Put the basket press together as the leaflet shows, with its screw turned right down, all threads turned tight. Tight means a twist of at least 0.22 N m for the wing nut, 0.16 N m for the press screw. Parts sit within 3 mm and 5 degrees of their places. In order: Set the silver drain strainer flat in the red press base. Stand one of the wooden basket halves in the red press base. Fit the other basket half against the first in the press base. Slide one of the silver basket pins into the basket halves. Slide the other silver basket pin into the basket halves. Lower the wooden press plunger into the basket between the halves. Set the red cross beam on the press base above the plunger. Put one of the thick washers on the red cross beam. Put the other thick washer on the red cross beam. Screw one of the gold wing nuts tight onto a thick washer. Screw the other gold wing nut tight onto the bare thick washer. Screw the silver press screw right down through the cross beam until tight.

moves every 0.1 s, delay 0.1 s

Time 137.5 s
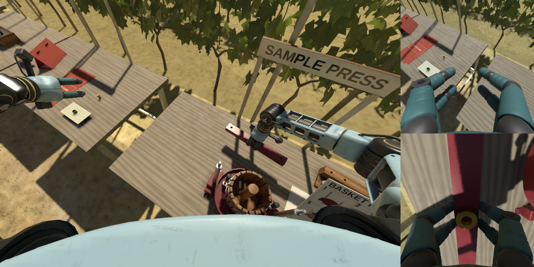C559 R570671336500600500437500422033t518474630i519524631m481524631r481474631e609585277 L398591343496564576600500505039t519528631i519472631m481472631r481528631e375550228

R500472498e500475500 L500474498e500477502
R500478499e498479501 L500480498e500479502
hold
hold
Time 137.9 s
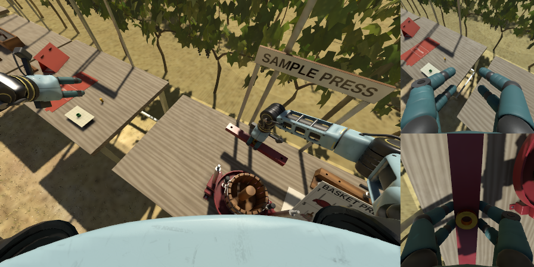C559 R570670336500600500437500422033t518474630i519524631m481524631r481474631e609584277 L398590343496564576600501505039t519528631i519472631m481472631r481528631e375549229

hold
hold
hold
hold
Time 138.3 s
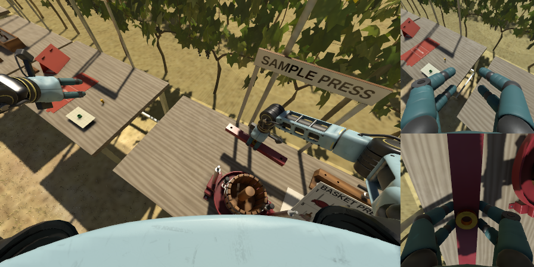C559 R570671336500600499437500422033t518474630i519524631m481524631r481474631e608585277 L398591343496564576600500505039t519528631i519472631m481472631r481528631e375550228

B497497502
B490489505
B481480510
B473471514
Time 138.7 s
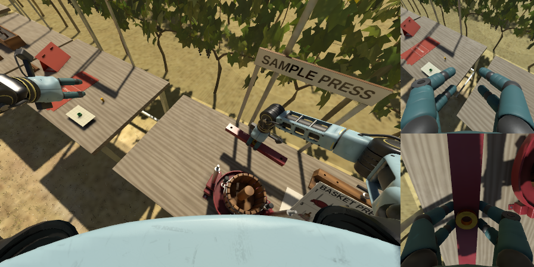C560 R570671335500600499437500422033t518474630i519524631m481524631r481474631e609585276 L398592343496565576600500505039t519528631i519472631m481472631r481528631e376549228

B466464517
B461458520
B457454522
B455452524
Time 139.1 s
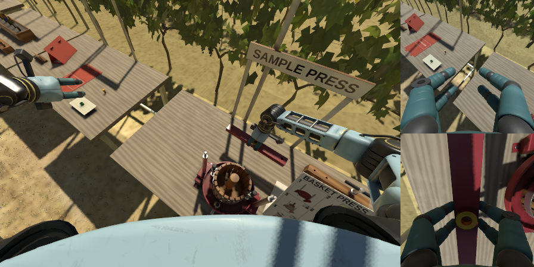C559 R570671335500600500437500422033t518474630i519524631m481524631r481474631e607585278 L398591343496564577600500505039t519528631i519472631m481472631r481528631e373549231

B455451524
B456452523
B459456521
B463461519
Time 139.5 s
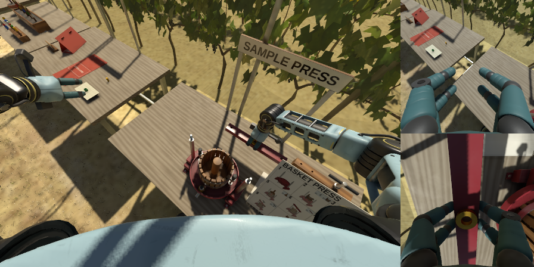C559 R570671336500600500437500422033t518474630i519524631m481524631r481474631e609585277 L398591343496564576600500505039t519528631i519472631m481472631r481528631e375550229

B469467516
B477475512
B485484508
B493493504
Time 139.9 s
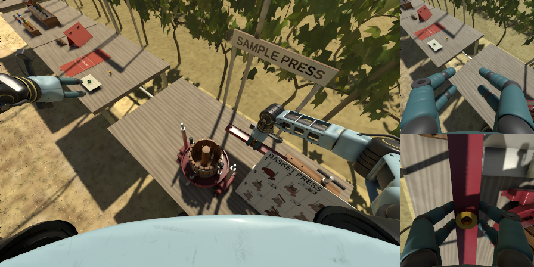C559 R569671337500600500437500422033t518474630i519524631m481524631r481474631e606585279 L397590344496564577600501505039t519528631i519472631m481472631r481528631e373550232

hold
hold
hold
hold
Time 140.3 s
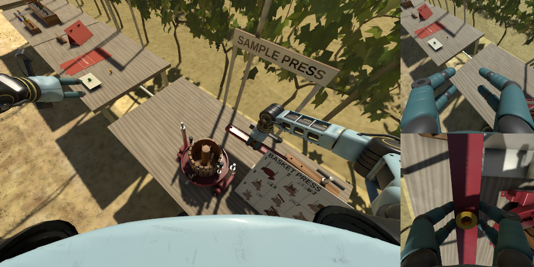C559 R570671336500600499437500422033t518474630i519524631m481524631r481474631e609585277 L398591344496565576600500505039t519528631i519472631m481472631r481528631e376550228

hold
R502497497
hold
hold
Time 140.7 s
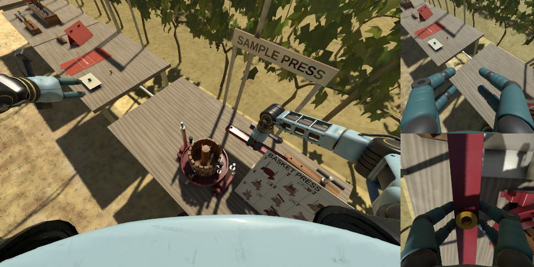C559 R569671336500600500437500422033t518474630i519524631m481524631r481474631e608585277 L398591343496564576600501505039t519528631i519472631m481472631r481528631e375549229

hold
hold
hold
hold
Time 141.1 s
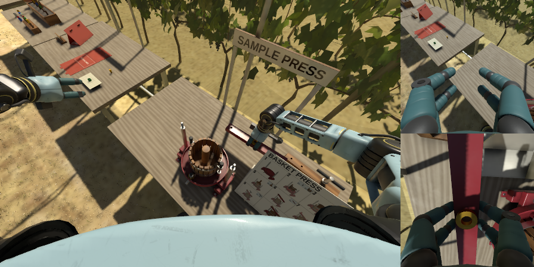C559 R570671335500600499437500422033t518474630i519524631m481524631r481474631e609585277 L398591343496564576600500505039t519528631i519472631m481472631r481528631e375550228

R495485503
R489472508
R480455514
R474444517
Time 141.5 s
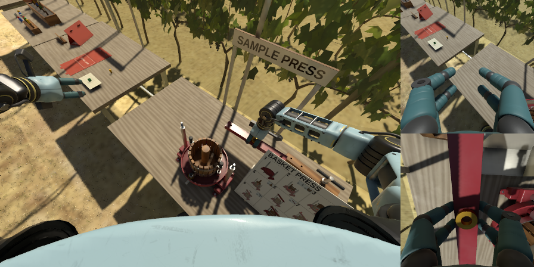C559 R567666337500600500437500422033t518474630i519524631m481524631r481474631e608584278 L398591343496564576600500505039t519528631i519472631m481472631r481528631e375550228

R469435520
R466431520
R463430518
R458432515500498500500
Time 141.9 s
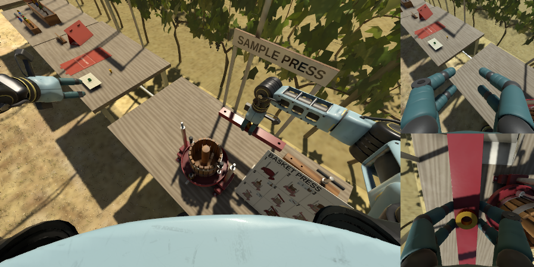C559 R559648343500600500437500422033t518474630i519524631m481524631r481474631e605580284 L398591343496564576600500505039t519528631i519472631m481472631r481528631e375550228

R451439509500497500500
R444448501501495500500
R438465486501494500500
R435481471501494501500
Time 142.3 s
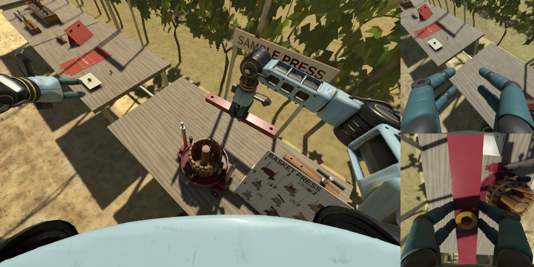C559 R540626347500600500440500420033t518474630i519524631m481524631r481474631e597575293 L398591343496564576600500505039t519528631i519472631m481472631r481528631e375549228

R438493456500498501500
R443497447500503501500
R451499441500508501500
R458501441500511501500
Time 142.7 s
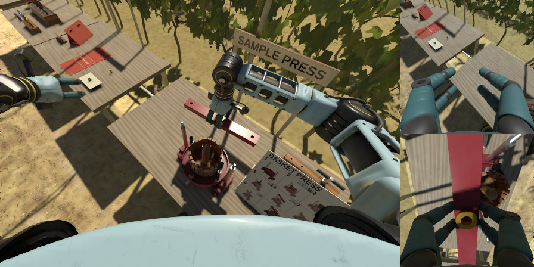C559 R521623335500600501442501419033t518474630i519524631m481524631r481474631e588577297 L398591343496564576600500505039t519528631i519472631m481472631r481528631e376549228

R471510453500509500500
R483518470499506500500
R494515486
R499508494
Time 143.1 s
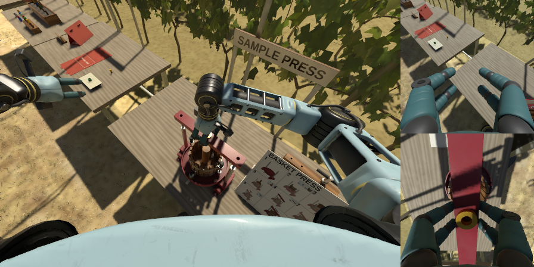C559 R509628319501600501433501426033t518474630i519524631m481524631r481474631e582582298 L398591343496564576600500505039t519528631i519472631m481472631r481528631e376550229

hold
hold
hold
hold
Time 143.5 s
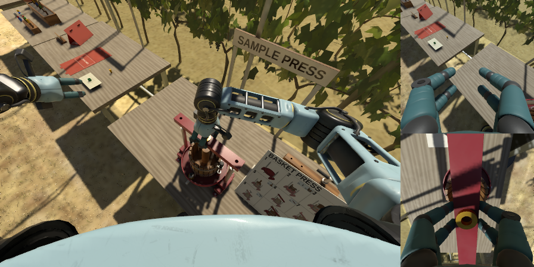C559 R508629318500600500433500426033t518474630i519524631m481524631r481474631e581583297 L398591343496564576600500505039t519528631i519472631m481472631r481528631e375550228

hold
R502498499
hold
hold
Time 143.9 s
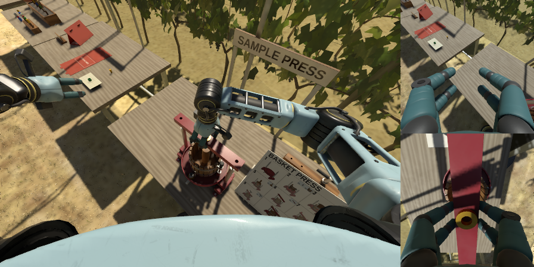C559 R508630318500600500433500426033t518474630i519524631m481524631r481474631e582583297 L398591343496564576600500505039t519528631i519472631m481472631r481528631e376550228

hold
R501499499500501501500
R502502500
R502506500
R502510499
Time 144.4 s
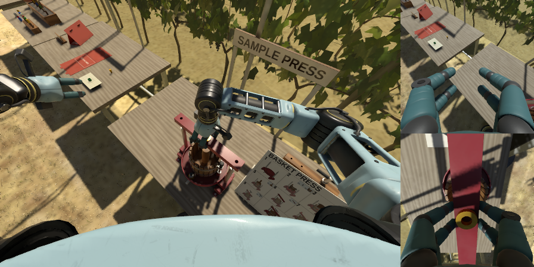C559 R508630318500600500432500426033t518474630i519524631m481524631r481474631e582583297 L398591343496564576600500505039t519528631i519472631m481472631r481528631e376550228

R501512499
R501512499
R501512499
R501512498
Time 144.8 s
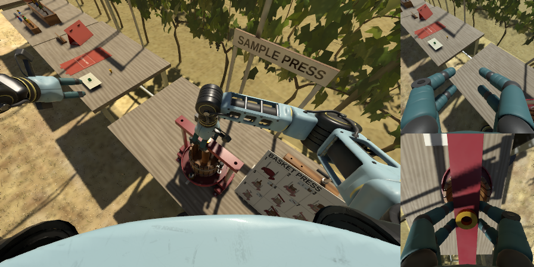C559 R509635318499600500432500426033t518474630i519524631m481524631r481474631e582585296 L398591343496564576600500505039t519528631i519472631m481472631r481528631e376550228

R501512498
R501511498
R501506499
hold
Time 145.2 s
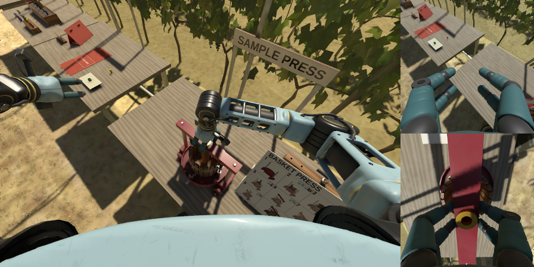C559 R509640318499600500432500426033t518474630i519524631m481524631r481474631e582587295 L398591343496564576600500505039t519528631i519472631m481472631r481528631e376550228

Rt500524491m500462479r500539480
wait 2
R501499498t500513497i500479493m500479492r500521493
Rt501500500i500501500m500500501r500499500
Rt500498500i500502500m500502500r500498500
Rt500496500i500504500m500504500r500496500
R501500499t500493500i500509500m500509500r500494500
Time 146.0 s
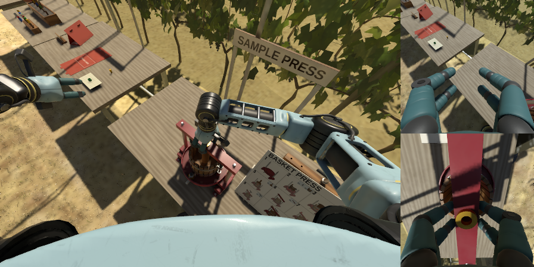C559 R509641318499600500432500426037t519472631i519526631m481525631r481472631e582587295 L398591343496564576600500505039t519528631i519472631m481472631r481528631e376550229

Rt500493500m500508500r500494500
Rt500497500i500506500r500496500
hold
Ri500501500m500501500
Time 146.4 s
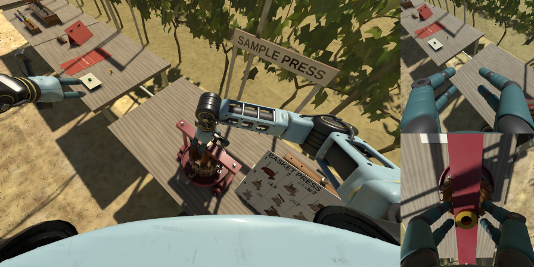C559 R509641319499600500432500426052t518465631i519534631m481533631r481466631e582587295 L398591344496564576600500505039t519528631i519472631m481472631r481528631e376550229

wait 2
R501486499
R504474501500499500500t500505500i500495500m500495500r500505500
R516464509500496500500
R532463519500492499500t500505500i500495500m500495500r500505500
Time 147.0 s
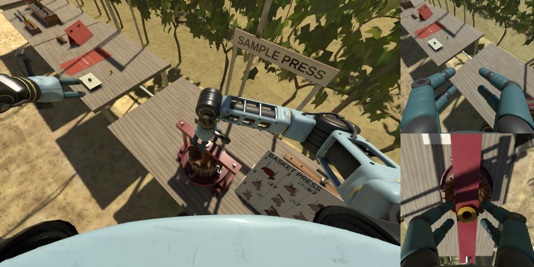C559 R509636319499600500433500426048t518468631i519532631m481532631r481468631e582586296 L398591344496564576600500505039t519528631i519472631m481472631r481528631e376550229

R548467528500488499500t500501500i500498500m500498500r500502500
R560473531500484498500t500506499i500490498m500489498r500510498
R568481529499482498500t500500501i500499500m500499500r500501500
R572487523499480497500t500507499i500490498m500490498r500510498
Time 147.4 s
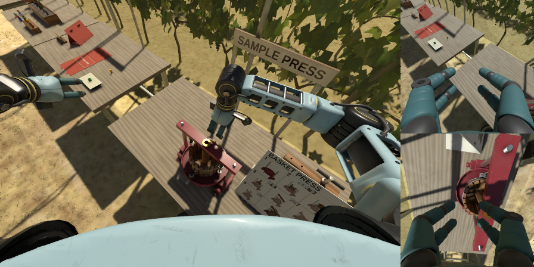C559 R525625328501600500445500417036t518473630i519526630m481525631r481474630e592579295 L398591344496564576600500505039t519528631i519472631m481472631r481528631e376550229

R575493517499479496500t500499501i500502501m500503501r500498501
R576498512499479495500
R577502508499479495500
R577506504499479494500t500499500
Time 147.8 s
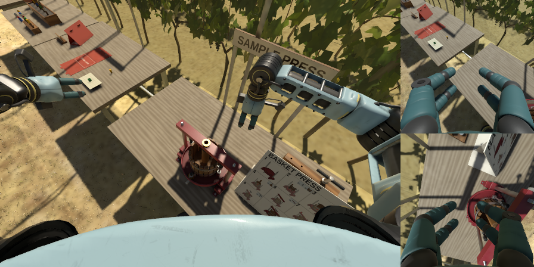C559 R551623335505600499467501406036t518473631i519525631m481526631r481474631e606573288 L398591343496564576600500505039t519528631i519472631m481472631r481528631e375550229

R577513500499479495500m500501500
R574521497499479496500
R569532492499481497500
R563541488500483498500
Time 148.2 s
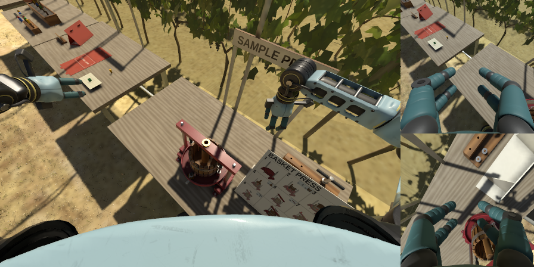C559 R577628335509600500492500400037t518473631i519527631m481527631r481473631e617569276 L398591344496564576600500505039t519528631i519472631m481472631r481528631e375550229

R555550484500485499500
R548556481500487501500
R540562478500489502500
R534565477500491503500
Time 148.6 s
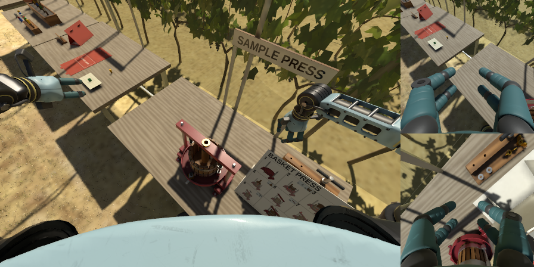C559 R596646330509600500509500400037t518473631i519527631m481527631r481473631e623568266 L398591344496564576600500505039t519528631i519472631m481472631r481528631e375550229

R529567476500493504500
R525569475500495504500e498512496
R521569475500496504500
R518566475500496504500
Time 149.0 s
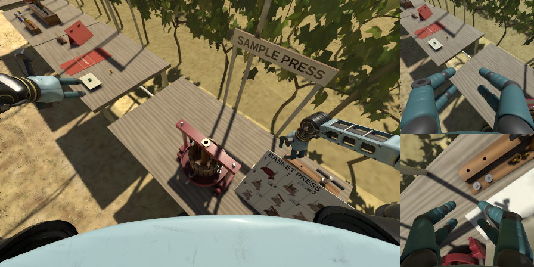C559 R606670322505600500518499402037t518473631i519527631m481527631r481473631e624572262 L398591344496564576600500505039t519528631i519472631m481472631r481528631e375550229

R513555479500497504500
R510542483501498503500
R505524490
R502511495
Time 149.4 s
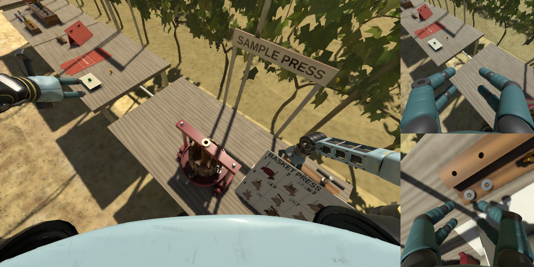C559 R611689316500600500521500402037t518473631i519527631m481527631r481473631e621578262 L398591344496564576600500505039t519528631i519472631m481472631r481528631e375550229

hold
hold
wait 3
R498500499
hold
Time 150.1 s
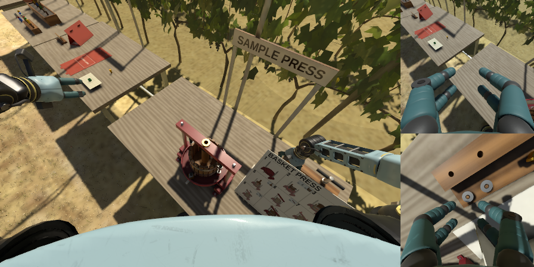C559 R611690315500600501521501402037t518473631i519527631m481527631r481473631e620580263 L398591344496564576600500505039t519528631i519472631m481472631r481528631e375550229

hold
hold
R500509499499500500500
R500518499
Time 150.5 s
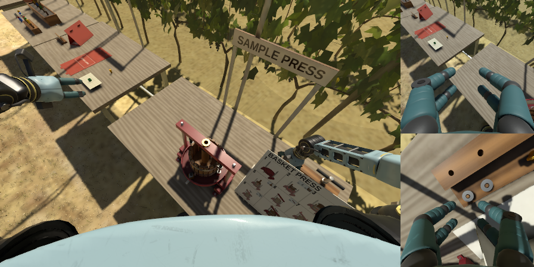C559 R611690315500600501521501402037t518473631i519527631m481527631r481473631e620580263 L398591344496564576600500505039t519528631i519472631m481472631r481528631e375550229

R500524498499499500500
R500524498
R500521499
R500518499t500506500i500495500m500494500r500506500
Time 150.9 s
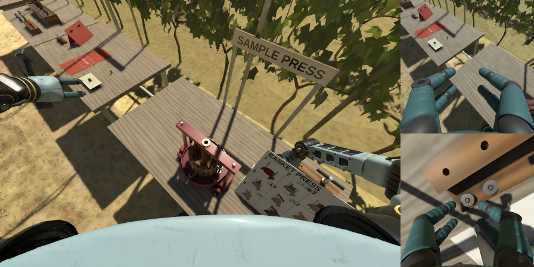C559 R611698315500600499522499403037t518473631i519527631m481527631r481473631e617585265 L398591344496564576600500505039t519528631i519472631m481472631r481528631e375550229

R500512499t500511500m500489500r500510500
R500506499t500505500i500495500m500494500r500505500
R500502499t500505500i500495500m500494500r500506500
Rt500503500i500494500
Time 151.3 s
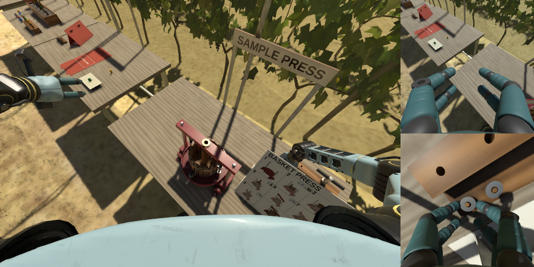C559 R611702315500600499522499403025t518481631i519522631m481520631r481480631e614588266 L398591344496564576600500505039t519528631i519472631m481472631r481528631e375550229

Rt500501499i500498499m500498499r500502499
Rt500505498i500492497m500493497r500506497
Rt500509496i500487495m500488495r500512495
Rt500511496i500484494m500486494r500514494
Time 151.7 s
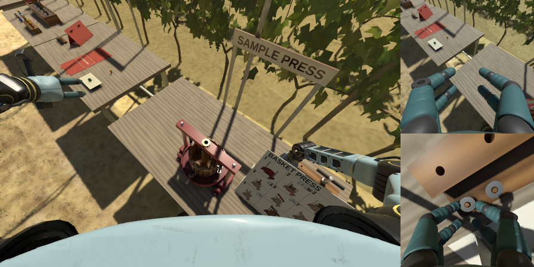C559 R611703315500600499522499403022t518482631i519520631m481514630r481485630e614589266 L398591344496564576600500505039t519528631i519472631m481472631r481528631e375550229

Rm500490496r500510496
Ri500483494m500494498
Rr500504499
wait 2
R500486499
R500471499
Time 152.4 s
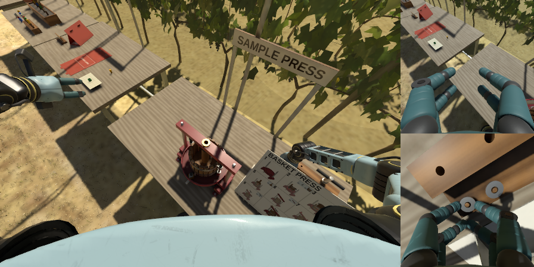C559 R611703315500600500522499403021t518483630i519520631m481506627r481493627e614589266 L398591344496564576600500505039t519528631i519472631m481472631r481528631e375550229

R500450499
R499435499
R498425498
R497421498500499501500
